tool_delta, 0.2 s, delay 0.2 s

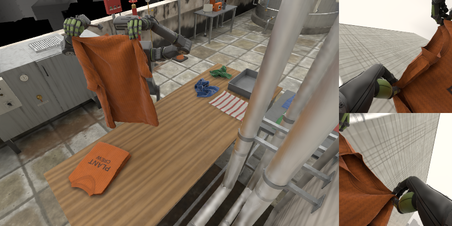R -495 352 962, -7 45 -89, 27 -85 -46, 0, tips 15 45 122, 22 60 125, 4 60 125, -13 54 121, -28 56 109. L -202 363 951, -7 46 -89, 33 85 42, 0, tips 13 -40 125, 21 -49 125, 5 -50 125, -12 -47 122, -28 -49 109. Base. Camera 1113, -3 68 73, 100 4 0

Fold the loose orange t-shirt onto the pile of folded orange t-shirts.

R511502504500499500500t504522489i499483493m500491496r500500500l500500500 L494494521501502501500t505466483i498519491m499509495r500500500l500500500 B500500500
